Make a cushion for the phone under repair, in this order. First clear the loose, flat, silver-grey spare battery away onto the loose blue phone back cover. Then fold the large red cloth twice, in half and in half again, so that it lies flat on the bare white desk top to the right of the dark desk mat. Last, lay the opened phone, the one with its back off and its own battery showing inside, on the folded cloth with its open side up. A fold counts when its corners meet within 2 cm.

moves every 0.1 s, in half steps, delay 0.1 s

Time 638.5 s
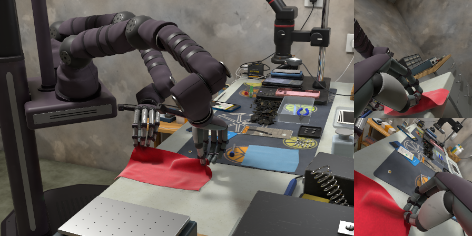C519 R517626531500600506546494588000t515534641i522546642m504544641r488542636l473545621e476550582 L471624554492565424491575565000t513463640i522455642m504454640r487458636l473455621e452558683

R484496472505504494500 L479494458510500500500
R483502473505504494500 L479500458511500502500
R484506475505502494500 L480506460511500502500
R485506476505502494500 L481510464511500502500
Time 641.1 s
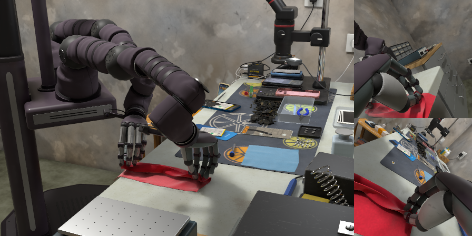C519 R512631518508599515550483585000t515534641i522546642m504544641r488542636l473545621e463567567 L463630536491577437489562578000t513463640i522455642m504454640r487458636l473455621e436563665

R496498495489510505500 L496500498
R495500494488512507500 L495500496
R494500495488512507500
R494500495490510507500
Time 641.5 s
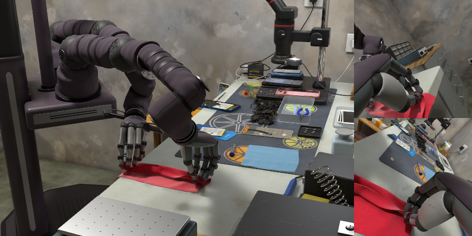C519 R511631517505600508556491582000t515534641i522546642m504544641r488542636l473545621e466561571 L463630536491577437489562578000t513463640i522455642m504454640r487458636l473455621e435563664

R494498495492508506500t502519493i498489494m500496497r500502500l500502500
R495498496t501511497i499495497m500500499r500504500l500504500
R494498495t500497499i499507499m500510500r500508499l500508500
R494498495t500501499i499502498m500504500r500506500l500506500
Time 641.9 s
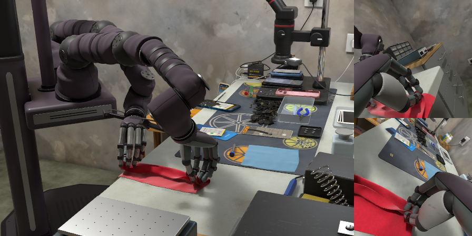C519 R511631515503600504559495580000t515535640i522548642m504545641r488545636l473548621e467558572 L463630535491577437489562578000t513463640i522455642m504454640r487458636l473455621e435563664

R495498496t500490500i499510499m500513500r500509500l500510499
R495498496t500496500i500504500m500504500r500505501l500505500
R495498496t500491500i500509500m500508500r500510500l500510500
R493498498t500497500i500503500m500502500r500505500l500505500
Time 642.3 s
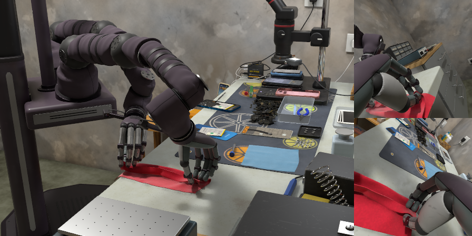C519 R510631514503600504559495580012t515529640i521556641m504556641r488555636l473557621e466560571 L463630535491577437489562578000t513463640i522455642m504454640r487458636l473455621e435563664

R493498498t500493500i500506500m500506500r500508500l500507500
R495496496i500504500
Rl500503500
hold
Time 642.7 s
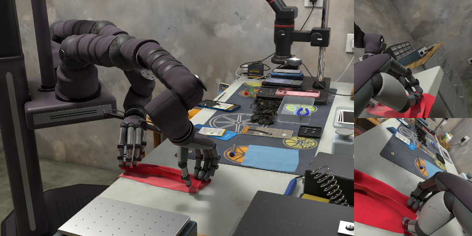C519 R509631513503600504559495580026t515521640i521562641m504562641r488564636l473565621e465561570 L463630535491577437489562578000t513463640i522455642m504454640r487458636l473455621e435563664

R497498502
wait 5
R498498504
hold
hold
hold
L497498502e501506502
Le504508502
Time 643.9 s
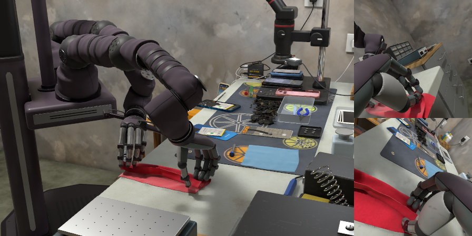C519 R509631513503600504559495580027t515521640i521563641m504563641r488564636l473566621e465561570 L463630535491577437489562578000t513463640i522455642m504454640r487458636l473455621e435563664

Le507510502
L498498501
L500496497t503486495i497509495m501502498r500497500l500498500e496512495
L502494493t502497498i498500497m500497499r500493500l500493500e491514492
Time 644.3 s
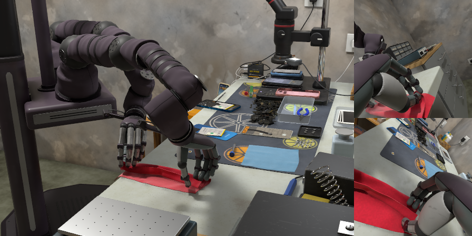C519 R509631513503600504559495580027t515521640i521563641m504563641r488564636l473566621e465561570 L463630535491577437489562578000t513463640i522454642m504454640r487457636l473454621e437564665

L502494493t502505500i499494499m500494501r500491500l500494499e491514492
Lt502507501i500495499m500495501r500493500l500493500e499512498
Lt502507501i500496500m500497501
L498498501t501506500i500495500m500496500r500496500l500494500
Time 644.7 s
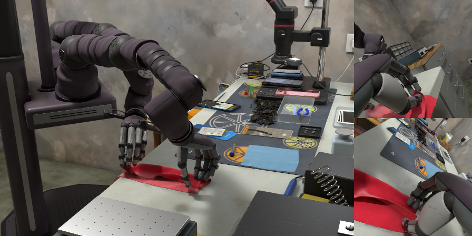C519 R509631513503600504559495580027t515521640i521563641m504563641r488564636l473566621e465561570 L463630534491577437489562578005t515468640i521448641m504448641r487448636l473446621e437566665

L495496496t500503500i500497500l500496500
L496496495e491510492
Lr500499500e497510500
L498498501
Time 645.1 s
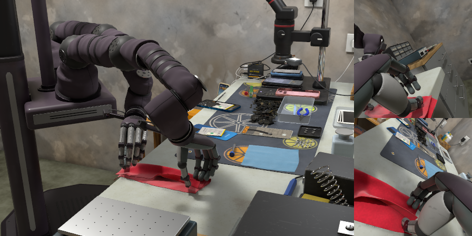C519 R509631513503600504559495580027t515521640i521563641m504563641r488564636l473566621e465561570 L463630533491577437489562578011t515471640i521445641m504445641r487445636l473442620e436567664

R494496499500502500500 L497496500t500502500i500497500m500497500r500497500l500497500e501508504
R491496492500508500500 L495494496e495508494
R489494488500510500500 L495494494t500502500i500498500m500498500e491510492
R491496492 Le491508494
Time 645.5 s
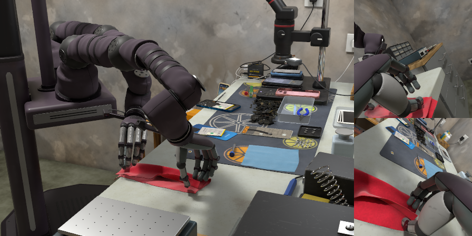C519 R508631511503600504562495578027t515521640i521563641m504563641r488564636l473566621e464561569 L463629532491577437489562578016t515473640i521442641m504442641r487442636l473439620e437568665

Le499510498
R494498499499502498500 L498498501t500503500i500497500m500497500r500497500l500497500
R492496493499508498500 L498496497e494510495
R489494485500512500500 L495494494m500498500e494512492
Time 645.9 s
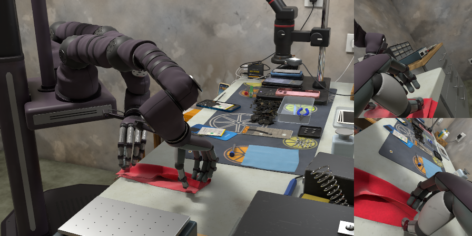C519 R508631510503600504564495577027t515521640i521563641m504563641r488564636l473566621e464561569 L463629532491577437489562578021t515476640i521440641m504440641r487440636l473437621e437569665

R489494488 L496496495e491510494
R492498496500504500500 Le498510494
R497496502 L498498501t500502500i500498500m500498500r500498500l500498500e499508498
R493488498498506501500 L497496500e498508497
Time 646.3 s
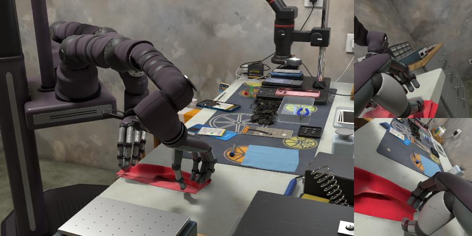C519 R506631508503600504567495574027t515521640i521563641m504563641r488564636l473566621e462561568 L463629531491577437489562578023t515477640i521439641m504439641r487438636l473436621e437570665

R487478489498514501500 L495494496t500502500e490506490
R479460488497522502500 L494488495e490502493
R475448489495524504500 L492484499
R476442495495522504500 L492474509
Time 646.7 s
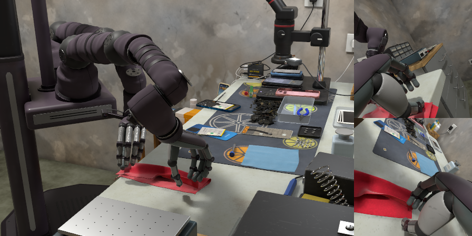C519 R504625506502600502575497566027t515521640i521563641m504563641r488564636l473566621e463554570 L462627529491577437489562578026t515478640i521437641m504437641r487437636l473434621e437570664

R479448495496520505500 L493468518
R484464499498514504500e503476510 L493472518
Re504496505
hold
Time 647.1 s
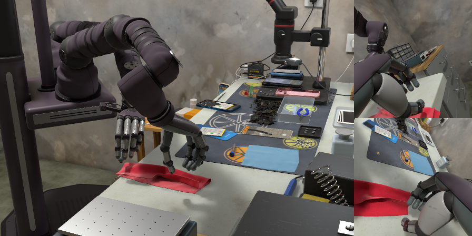C519 R501618505500600500581500559027t515521640i521563641m504563641r488564636l473566621e463547572 L461623532491577437489562578026t515478640i521437641m504437641r487437636l473434621e440565667

hold
R498498501
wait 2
R498502511500494500500
R497510522500488500500
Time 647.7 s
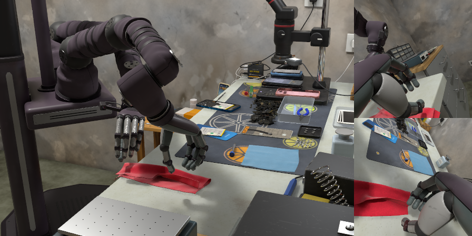C519 R501618505500600500581500558027t515521640i521563641m504563641r488564636l473566621e463547572 L461623532491577437489562578026t515478640i521437641m504437641r487437636l473434621e440565668

R497518540502478499500
R496526552503470500500
R496528555503468500500
R497530550503470500500
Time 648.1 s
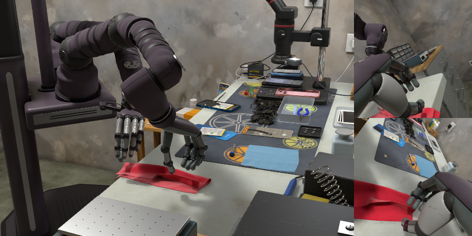C519 R500621510500600501574499568027t515521640i521563641m504563641r488564636l473566621e466546575 L461623532491577437489562578026t515478640i521437641m504437641r487437636l473434621e440565668

R496530535503478500500
R499532523503486500500
R497532512
R496530505
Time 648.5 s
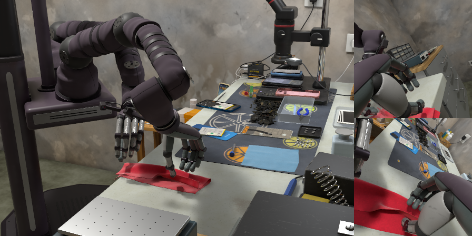C519 R500628518500600502562498578027t515521640i521563641m504563641r488564636l473566621e469547577 L461623532491577437489562578026t515478640i521437641m504437641r487437636l473434621e440565668

R497522502
hold
hold
hold
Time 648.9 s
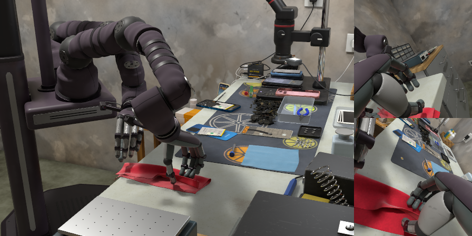C519 R500632518499600503562498578027t515521640i521563641m504563641r488564636l473566621e469549576 L461623532491577437489562578026t515478640i521437641m504437641r487437636l473434621e440565668

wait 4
Rt500506500i500495500m500495500r500495500l500495500
hold
Rt500506500i500495500m500495500r500495500l500495500
Rt500505500i500495500m500495500r500495500l500495500
Rt500504500i500495500m500495500r500495500l500495500
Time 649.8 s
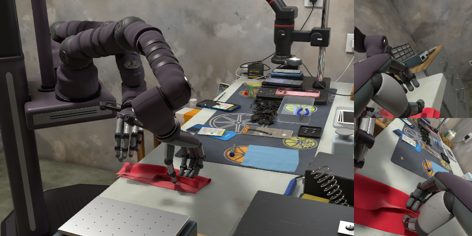C519 R500632518499600503562498578015t515527640i521557641m504557641r488558636l473560621e469549576 L461623532491577437489562578026t515478640i521437641m504437641r487437636l473434621e440565668

Rt500504500i500495500m500495500r500495500l500495500
Rt500504500i500495500m500495500r500495500l500495500
Rt500504500i500495500m500495500r500495500l500495500
Rt500505500i500495500m500495500r500495500l500495500
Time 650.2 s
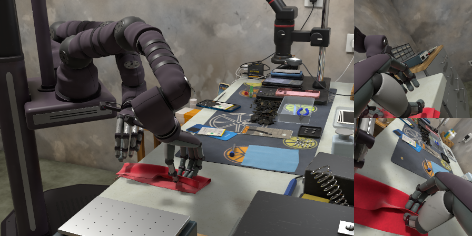C519 R500632518499600503562498578003t515533640i521551641m504550641r488552636l473553621e469549576 L461623532491577437489562578026t515478640i521437641m504437641r487437636l473434621e440565668

Rt500505500i500495500m500495500r500495500l500495500
Rt500505500i500494500m500495500r500495500l500495500
Rt500506499i500493499m500495499r500495500l500495500
Rt500504499i499496499m500498499
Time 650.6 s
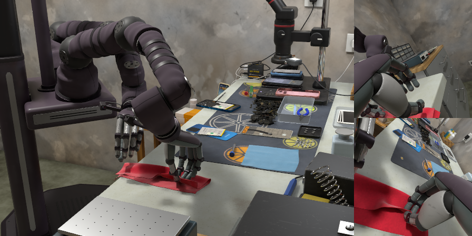C519 R500632518499600503562498578000t515535641i522547642m504545641r488546636l472548621e469549576 L461623532491577437489562578026t515478640i521437641m504437641r487437636l473434621e440565668

Rt501513496i498492496m500496498
Rt502520493i498489494m500495497
Rt502524491i498487493m500493496
hold
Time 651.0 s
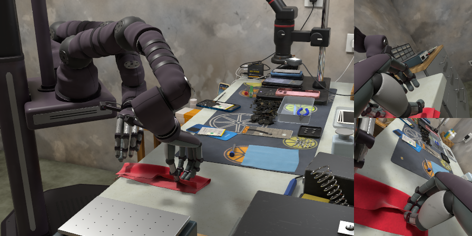C519 R500632518499600503562498578000t515536640i522546642m504543641r488543636l473544621e469549576 L461623532491577437489562578026t515478640i521437641m504437641r487437636l473434621e440565668

R496496498
R493494490
R488494484
R487494479503500498500
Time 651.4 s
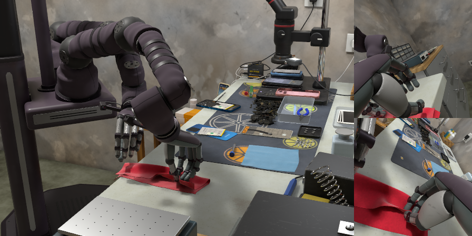C519 R500632517499600503562498578000t515536640i522547642m503542640r488543636l473544621e468550575 L461623532491577437489562578026t515478640i521437641m504437641r487437636l473434621e440565668

R487496479504500495500
R486500478505500494500
R487500479505500494500
R491500487
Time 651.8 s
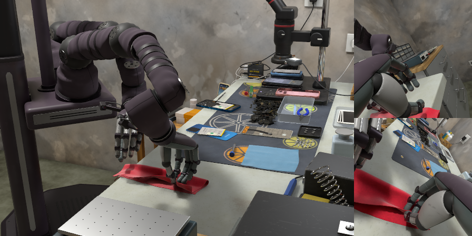C519 R498631513502600505562495578000t515536640i522547642m503542640r488543636l473544621e464555570 L461623532491577437489562578026t515478640i521437641m504437641r487437636l473434621e440565668

hold
hold
hold
R499498506
R502500509498500501500
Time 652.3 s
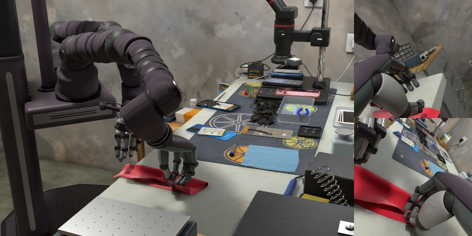C519 R497632511503600506562493578000t515536640i522547642m503542640r488543636l473544621e463556569 L461623532491577437489562578026t515478640i521437641m504437641r487437636l473434621e440565668

R503500510
R503500510497500502500t502522492
R499498506t501516494i498491495m501499498r500502500l500503500
R496498501t500505498i499498498m501504500r500506500l500506500
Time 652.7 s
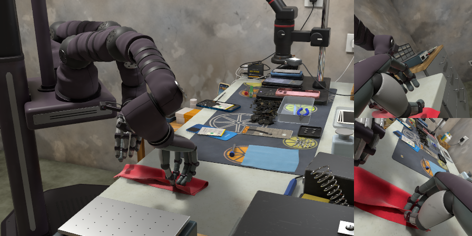C519 R498632513502600505562494578000t515537640i522547642m503543640r488543636l473545621e465554571 L461623532491577437489562578026t515478640i521437641m504437641r487437636l473434621e440565668

R495498496t500493499i499507498m501512500r500508499l501508500
R495498496t500495500i500503499m500507501r500507500l500507500
R495498496t500488500i500510499m500512500r500510500l500507499
R495498496t500493500i500507500m500506500l500507500
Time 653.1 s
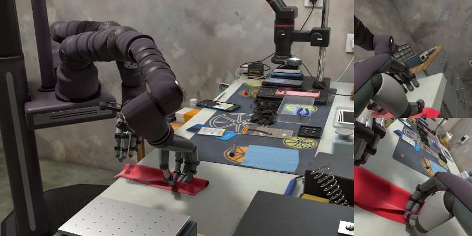C519 R497632512502600505562495578004t515533639i521551640m504552640r488550635l473553621e464555570 L461623532491577437489562578026t515478640i521437641m504437641r487437636l473434621e440565668

R492498496t500493500i500507500m500507500r500508500l500508500
R494498495t500495500i500505500m500505500r500506500l500508500
R495498496i500504500m500504500r500505500l500506500
R495498496t500497500
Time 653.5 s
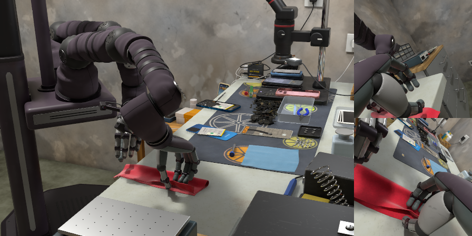C519 R496632511502600505562495578022t515524640i521560640m504561640r488561636l473563620e463556570 L461623532491577437489562578026t515478640i521437641m504437641r487437636l473434621e440565668

R491496492500504500500
R487494485499510498500
R486488481499514498500
R485480483496516498500
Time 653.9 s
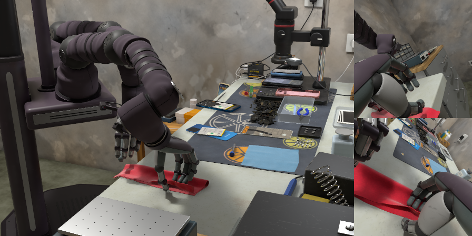C519 R495632508502600505565495576027t515521639i521563640m504563640r488564636l473566620e461556568 L461623532491577437489562578026t515478640i521437641m504437641r487437636l473434621e440565668

R486466488497522500500
R486452491497528502500
R484444492495532504500
R484442492495534504500
